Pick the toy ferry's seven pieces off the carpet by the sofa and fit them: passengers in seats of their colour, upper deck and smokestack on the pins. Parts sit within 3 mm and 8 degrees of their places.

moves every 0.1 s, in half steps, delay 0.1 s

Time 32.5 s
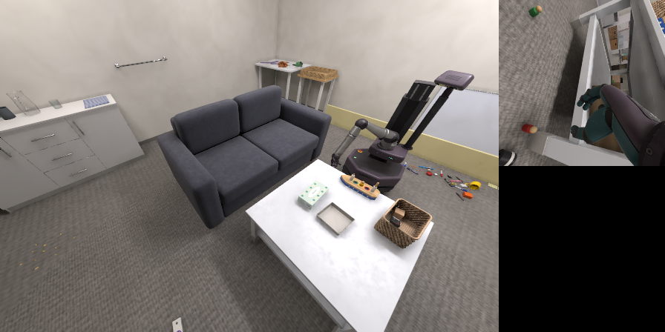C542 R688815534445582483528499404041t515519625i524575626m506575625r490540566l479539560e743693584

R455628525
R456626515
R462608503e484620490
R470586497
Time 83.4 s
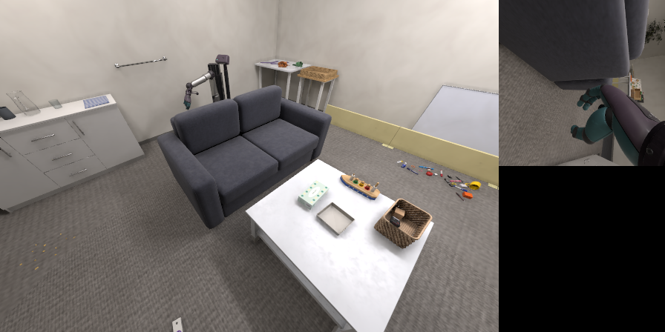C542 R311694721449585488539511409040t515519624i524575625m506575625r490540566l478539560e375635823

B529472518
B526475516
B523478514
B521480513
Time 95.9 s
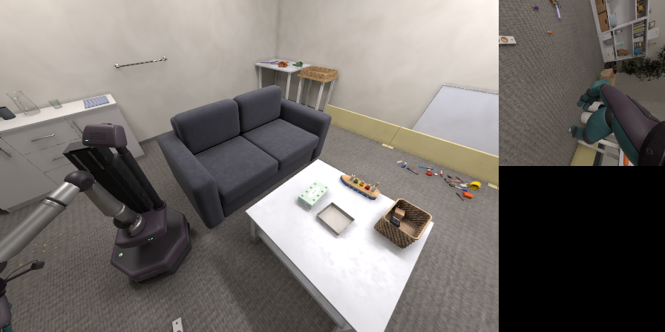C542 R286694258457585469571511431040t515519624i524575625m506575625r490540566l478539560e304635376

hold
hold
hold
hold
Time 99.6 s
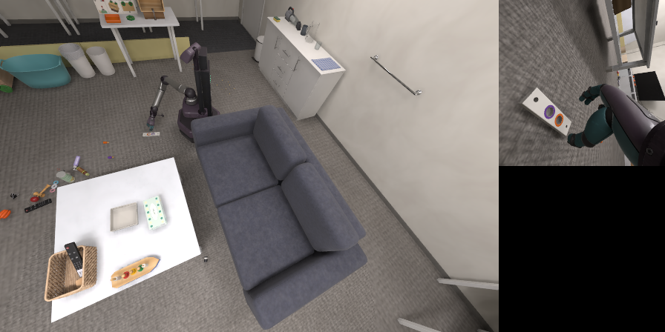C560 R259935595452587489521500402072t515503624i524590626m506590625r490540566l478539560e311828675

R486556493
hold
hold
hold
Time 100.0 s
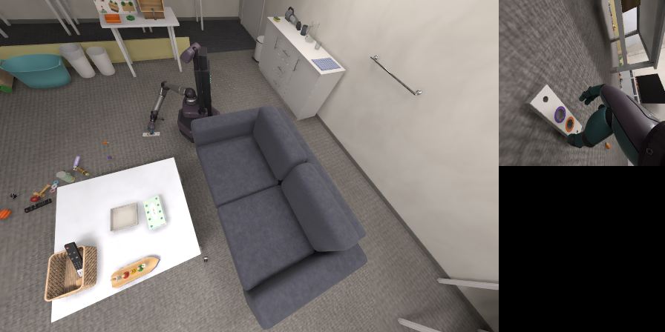C560 R257945593452587489522500403072t515503624i524590626m506590625r490540566l478539560e311835673

hold
hold
hold
R498498500
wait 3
R496520501t500504500i500496500m500496500
R494542501t500509500r500500499l501500499
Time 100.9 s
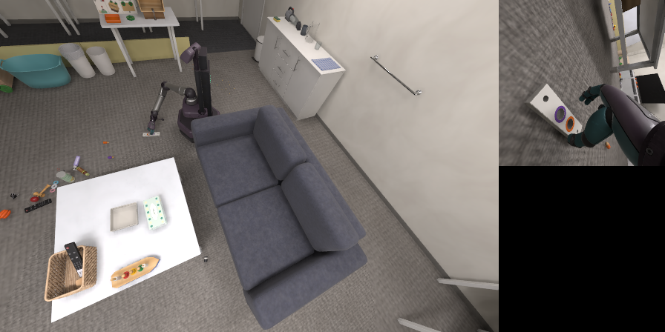C560 R257945593451587489522500402072t515503624i524590626m506590625r490540566l478539560e311835673

R488562501t500503500r500501500l501500500
R483568498t500511500i500495500m500495499r500500499l500500499
R481558496500500502500t500498500i500499500m500499500r500500501l500500501
R485546496i500501500m500501500
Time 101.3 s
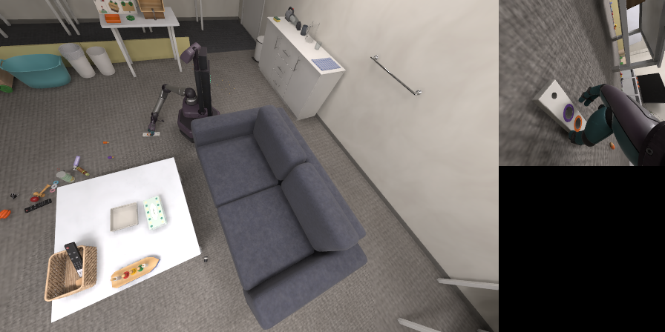C560 R255953594451587489522500402061t515510624i524586626m506586625r490540566l479539559e311842670

R489526498i500502500
Rm500501500
hold
Rt500505500i500495500m500495500l500500499
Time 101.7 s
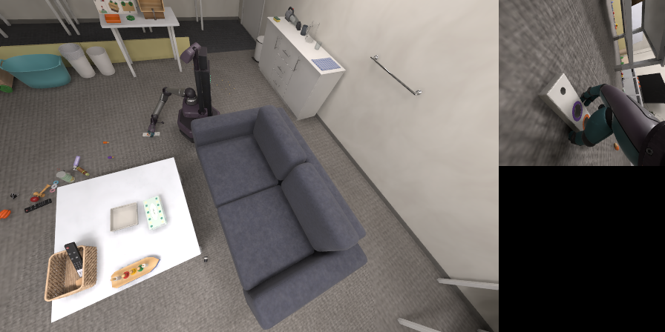C560 R253959593451586488522500403063t515508624i524586625m506586625r490540567l479539560e312848666

hold
Rt500505500m500495500
Rt500504500i500495500m500495500
Rt500504500m500495500
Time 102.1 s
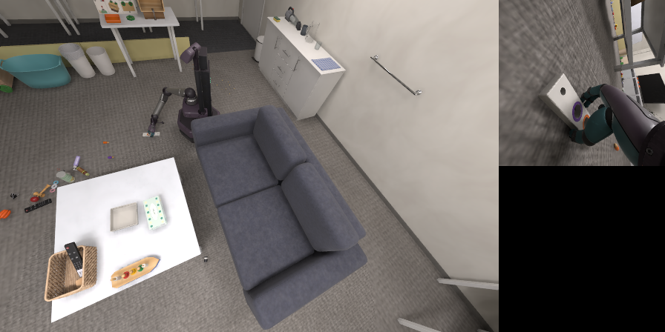C560 R253959593451586488522499403056t515512624i523584625m506582625r490540567l478539559e312848666

Rt500504500i500495500m500495500
Rt500499500i501500500m501500500
Rt500512499i500494500m500494499r500500498l501500499
Rt501525495i500488499m500488497r500500497l501500497
Rt503534491i499482498m499483495r500500497
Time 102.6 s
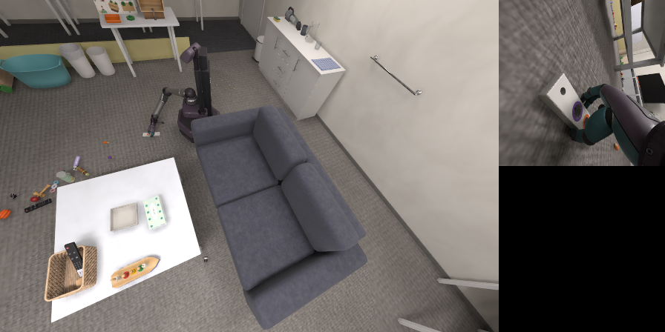C560 R253959593451586488522499403051t515514625i523583625m507578625r490540566l479539559e312848666

Ri500486498m499482494r500500497l501500497
Rt502533490i500483497m499478493r500500497l501501497
Rr500500497
Rr500500497l500500498
Rr500501497l500500498
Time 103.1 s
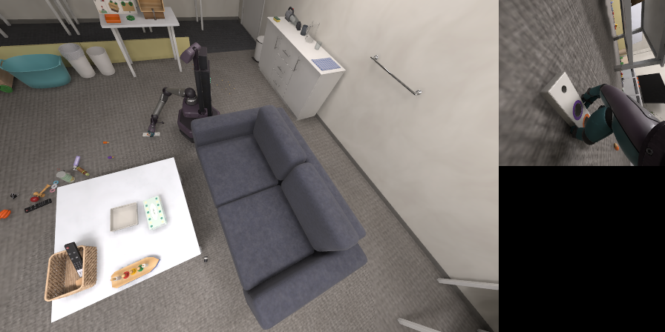C560 R253959593451586488522499403046t516518624i523579625m506578625r490540561l479540554e312848666

hold
hold
R500476502r500501498l500501499
R499448504
R498410517502504500500
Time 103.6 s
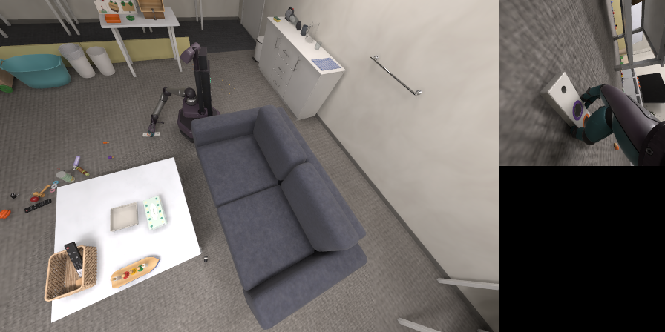C560 R253958593451586489522500402046t516518624i524579625m506578625r490541558l479540552e312848666

R497386532502510500500r499501499l500501499
R496374550502518500500
R495370563502524500500
R495372573502526500500r500501499
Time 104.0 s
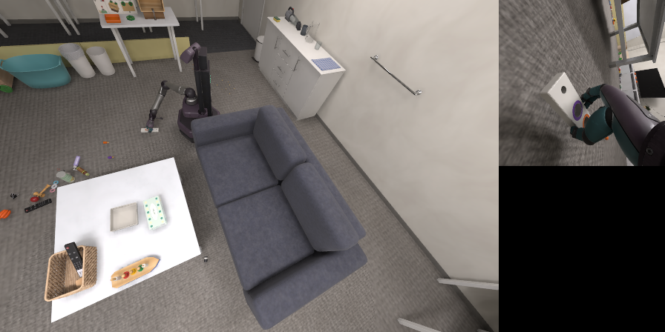C560 R252940598450586493516501401046t516517624i524578625m506578625r490542557l478541551e311833674

R497374575502528500500
R500374576502528501500
R502374576502528501500
R502374576502528501500
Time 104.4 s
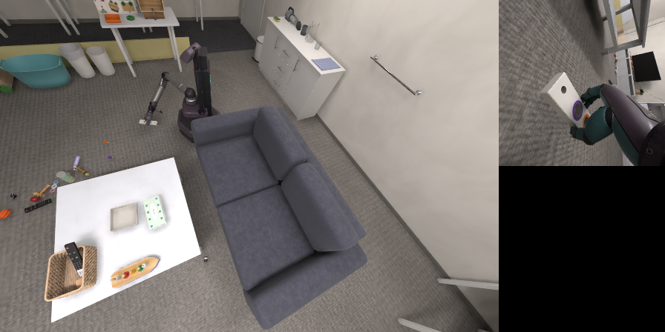C560 R251917613449586503498502400046t516517624i524578625m506578625r490543556l478542551e317808686

R504374575502528500500
R506374575504528499500
R508374576504528499500
R510374576504528499500
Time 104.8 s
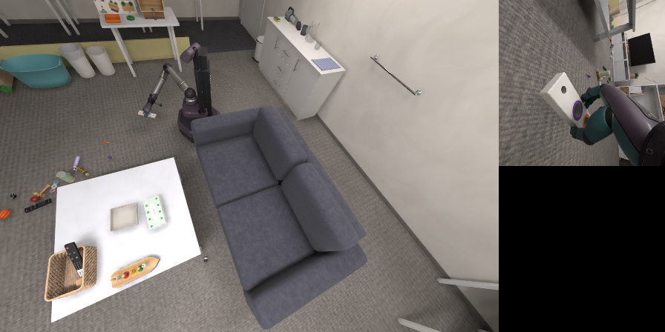C560 R252896626451586512482504402046t516517624i524578625m506578625r490543556l478542551e326786689

R512376575502528500500
R513374573502528500500
R515376572502528500500
R517374572504528499500
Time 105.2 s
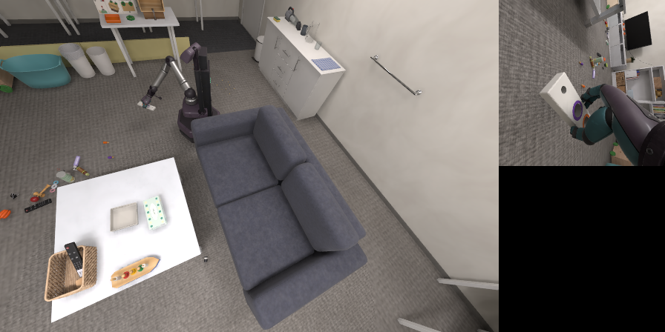C560 R254878637453586520468505405046t516517624i524578625m506578625r490543556l478542551e335771687

R520374573504528499500
R520374573504528499500e587390426
R521374571502528500500e587400415
R523374571502528500500
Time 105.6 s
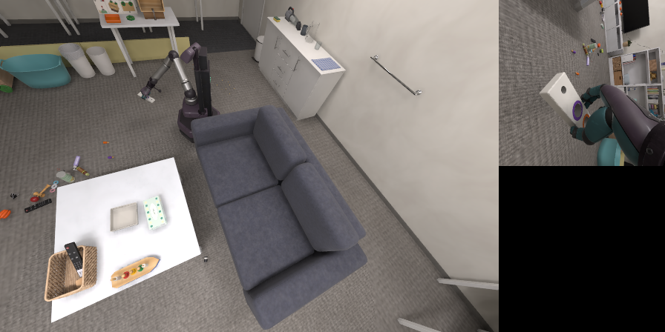C560 R257857649458586529454506412046t516517624i524578625m506578625r490543556l478542551e350752679

R525372568502528500500
R527372570504530499500
R529372567504530499500
R530372567504530499500
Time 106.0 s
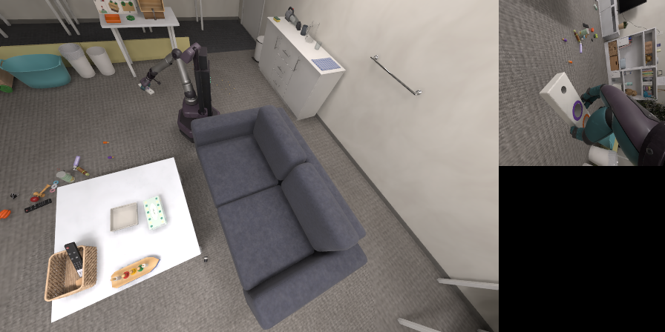C560 R261836661463586536440508421046t516517624i524578625m506578625r490543556l478542551e364738664

R532372566504528499500
R534372566504528499500
R536372565504528499500
R538374565504530499500
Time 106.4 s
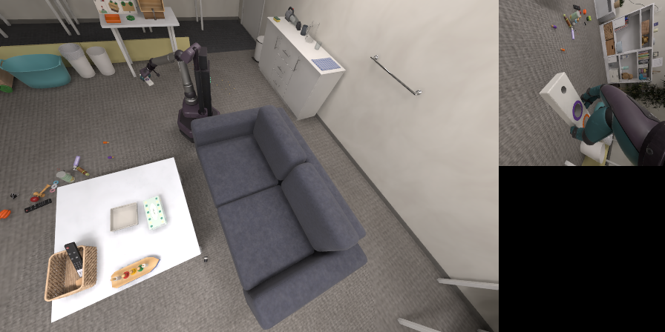C560 R267813674471585544426509433046t516517624i524578625m506578625r490543556l478542551e377730646

R540374562501530498500
R539376560501530498500
R538386555501526498500
R528420539502518500500
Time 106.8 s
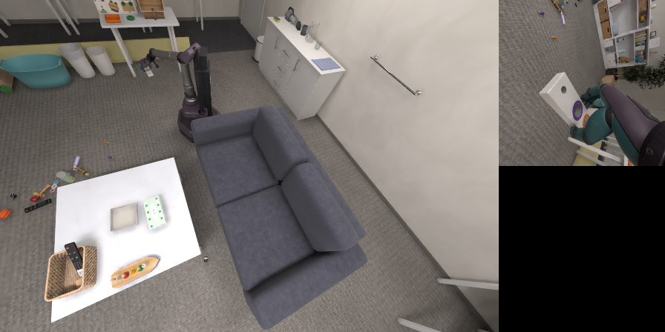C560 R274793684479585549416511446046t516517624i524578625m506578625r490543556l478542551e383729637

R515456519502510500500
R506486507
hold
hold
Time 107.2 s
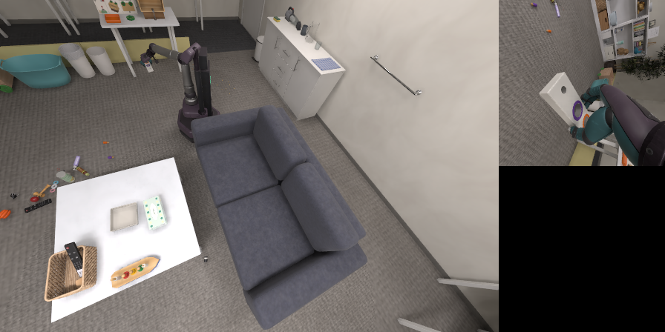C560 R276787687482584551414511450046t516517624i524578625m506578625r490543556l478542551e384729636

hold
hold
hold
R502500500
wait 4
B500499498
B501497493
B501494488
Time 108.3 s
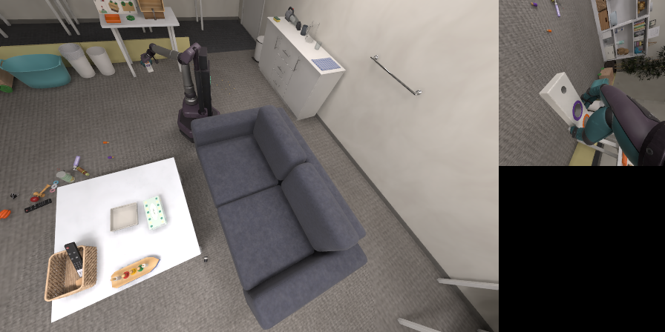C560 R276788687482584551414511450046t516517624i524578625m506578625r490543556l478542551e384729636

B502491483
B502488478
B503486473
B503483469
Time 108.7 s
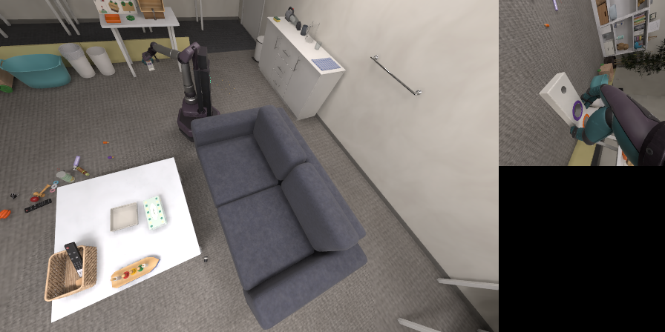C560 R277788696484584551412511454046t516517624i524578625m506578625r490543556l478542551e384729640

B503481464
B504478459
B504476454
B505474450
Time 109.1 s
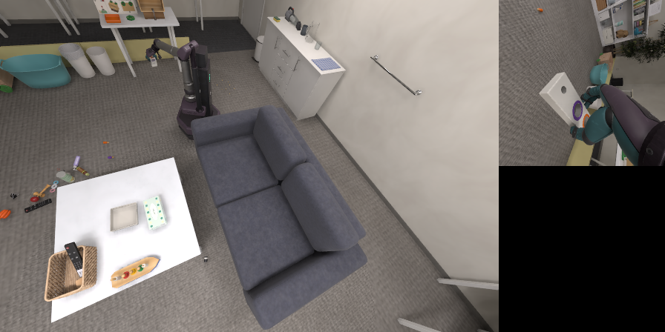C560 R283787718490584553407511465046t516517624i524578625m506578625r490543556l478542551e382729652

B504472446
B505470442
Rt501534490i498485498 B505467438
B505465435
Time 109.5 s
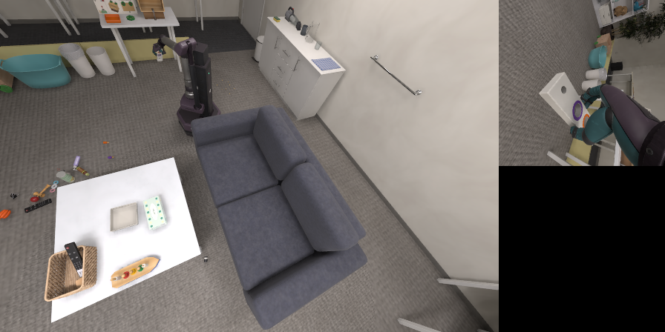C560 R295788748499584554403511480046t516517624i524578625m506578625r490543556l478542551e382729667

B505464431
B505462428
B506461425
B506459422
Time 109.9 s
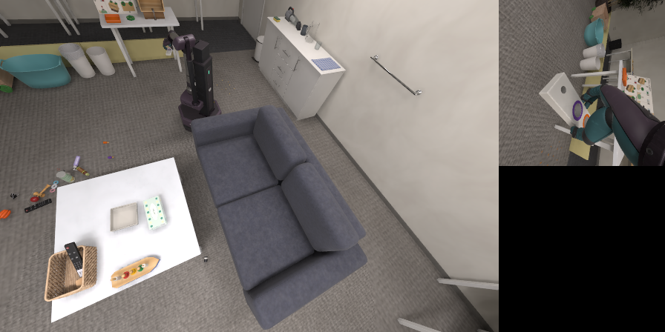C560 R313788777508584553401511497046t516517624i523578625m506578625r490543556l478542551e385729681

B506458419
B506456417
B506455415
B506454413
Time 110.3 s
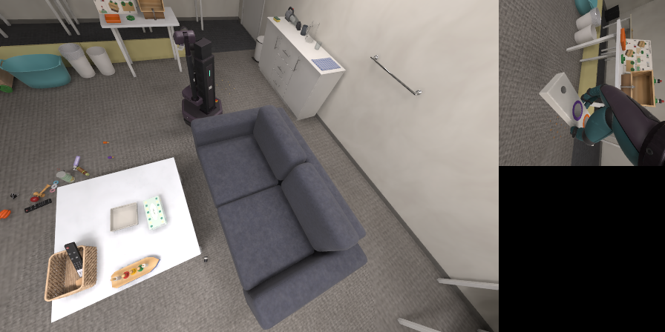C560 R345788811520584550403511520046t516517624i523578625m506578625r490543556l478542551e392729700

B506453411
B506453410
B506452409
B506452409
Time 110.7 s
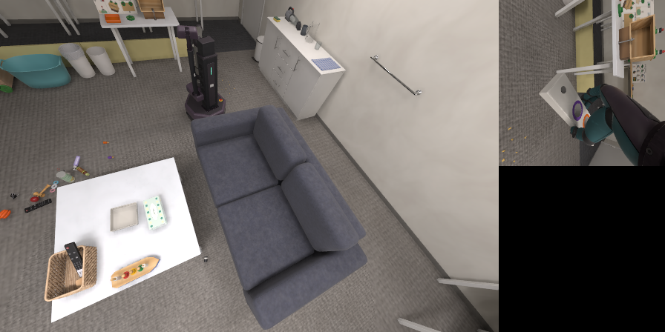C560 R387788838532584543411511543046t516517624i523578625m506578625r490543556l478542551e405729720

B506451408
B506452408
B506452408
B506452409
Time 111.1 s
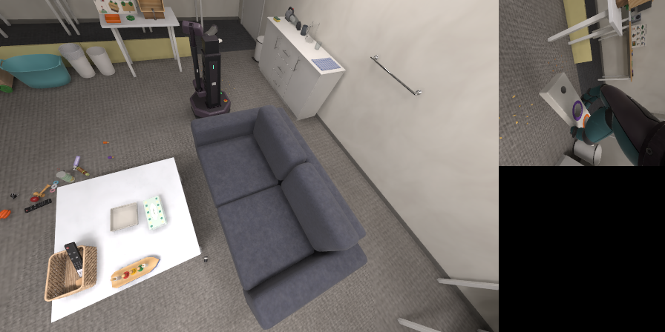C560 R437788855542584533425511565046t515517624i523578625m506578625r490543556l478542551e424729735

Rt500533490 B506452409
B506452410
B506453411
B506454413
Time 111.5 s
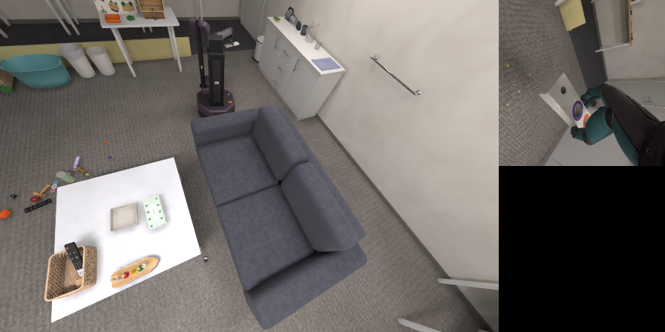C560 R489788857549584521445511582046t515517624i523578625m506578625r490543556l478542551e446729745

B506455414
B506456416
B506457419
B505459422
